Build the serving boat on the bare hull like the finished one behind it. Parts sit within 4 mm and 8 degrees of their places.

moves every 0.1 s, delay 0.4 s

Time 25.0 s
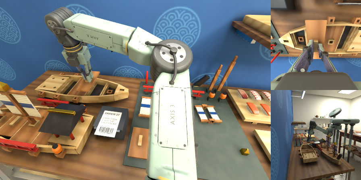C540 R434586378503598519401501513013e512543327 E529540

R464517517
R479521512
R491520508
R499517504
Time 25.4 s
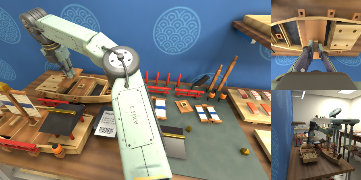C540 R410589386504598520401501514013e481549326 E529540

R501512502
R501507501
R500503500
R501501500
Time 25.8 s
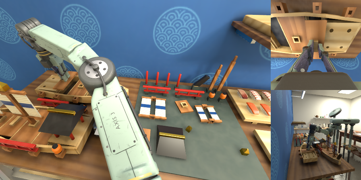C540 R404597389504598521401501514013e474554325 E529540

hold
hold
hold
R501501499
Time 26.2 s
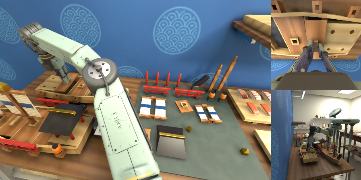C540 R404599389503598521401500514013e475555326 E529540

R502502499
hold
R500501499
R500502499
R500504500
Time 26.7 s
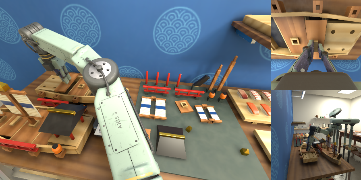C540 R404600389503598521401500514013e476555326 E529540

R500505500
R500505499
R500504499
R500505499
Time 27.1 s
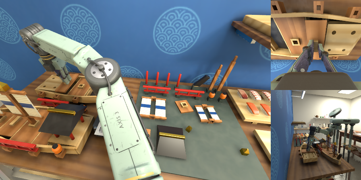C540 R405601389503598521401500514013e477555326 E529540

R500504500
R500503500
hold
R500500500
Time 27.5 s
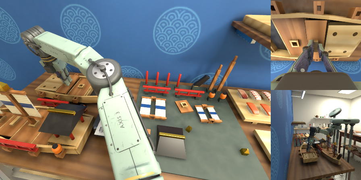C540 R405603389503598521401500514013e478556327 E529540

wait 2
R500503500
R500506501499500500500
R500508501497500501500
R500508501496500501500
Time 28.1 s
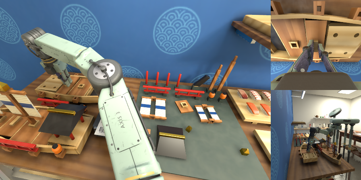C540 R405604389503598521401500514013e478556327 E529540

R500507501
hold
hold
R501502501
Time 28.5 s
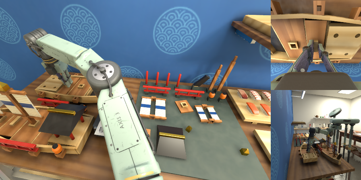C540 R405605389503598518401500514013e476558327 E529540

R501499501
R501497501
R500495500
hold
hold
